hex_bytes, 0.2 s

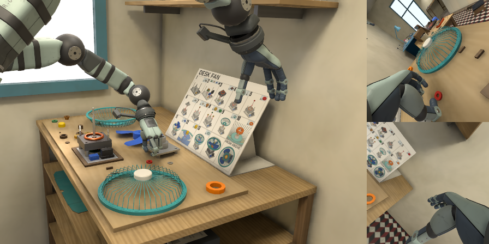R 159 157 703, 0 100 0, 86 0 52, 81, tips 13 -10 103, 18 89 104, 3 90 105, -11 90 102. L -91 430 1022, 3 100 -5, -51 6 86, 18, tips 14 -18 91, 14 -61 92, 5 -37 63, -8 -34 55. Base. Camera 469, 1 30 96, 100 -4 0

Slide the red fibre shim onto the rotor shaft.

8008008008008008000008008008008008008008008008008008008007FB80B878800800800C4D800800800800800800800800800800800800800800800
